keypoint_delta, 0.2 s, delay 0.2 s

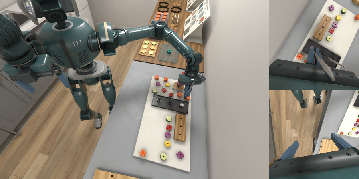R -307 367 275, 0 100 0, 98 0 18, 110. L 296 639 419, 1 90 -43, -100 0 -3, 4. Base. Camera 1659, -1 81 58, 100 1 0

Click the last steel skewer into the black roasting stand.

R500500500 L507552512500501502491501500 B500500500
